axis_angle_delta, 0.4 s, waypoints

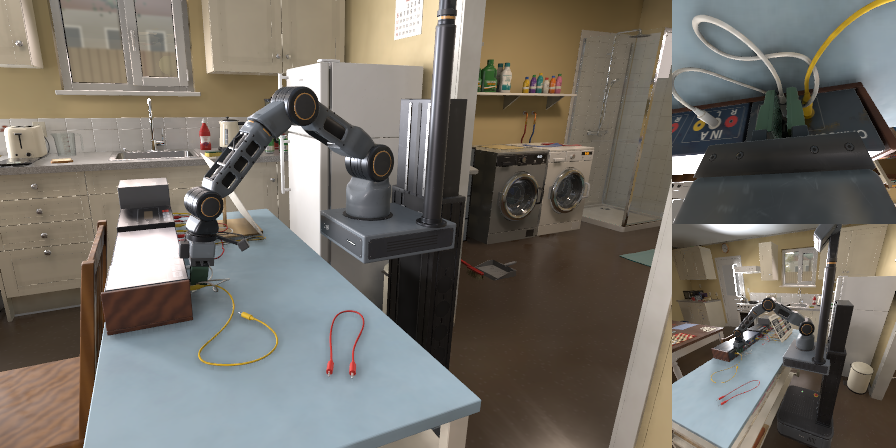R 598 124 52, 14 -1 -99, 3 100 -1, 11. Base. Camera 705 1125 472, -41 -87 -28, -90 43 1

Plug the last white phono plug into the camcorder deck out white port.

position: 1.0 -0.1 0.2; rotation: 0.09 -0.99 -0.05 0.9; gripper: 0.0
base: 0.0 0.0 0.0
